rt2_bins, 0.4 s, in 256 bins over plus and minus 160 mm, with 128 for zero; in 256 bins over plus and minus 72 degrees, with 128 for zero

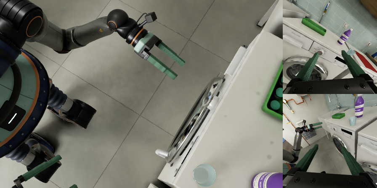R 364 -40 953, 34 87 -36, 79 -47 -39, 80. L 458 386 908, 98 -8 -20, 6 -78 62, 80. Camera 525 72 1726, -14 22 -97, 84 54 0

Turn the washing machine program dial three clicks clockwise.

0 128 128 128 128 128 128 0 161 131 64 102 121 136 0
